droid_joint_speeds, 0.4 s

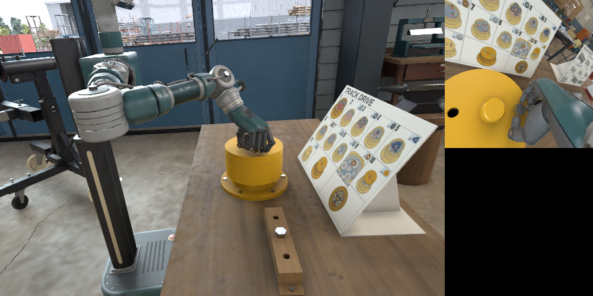R joints 71 83 -70 122 52 -86 80, 470 -379 131, -1 0 -100, 75 -66 -1, 18, tips 17 24 107, 17 69 108, 6 44 74, -10 39 64, -21 39 58. Torso joints 631. Base. Camera 305 -1056 453, 10 91 -40, 99 -13 -6

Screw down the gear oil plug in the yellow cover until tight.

[-0.11, 0.31, 0.05, -0.31, 1.04, 1.15, -2.28, 0.82, 0.000, 0.000, 0.000, 0.000, 0.000, 0.000, 0.000, 0.000, 0.000, 0.000, 0.003, 0.002, -0.001, 0.000, 0.003, 0.000, 0.000, 0.000, 0.000]
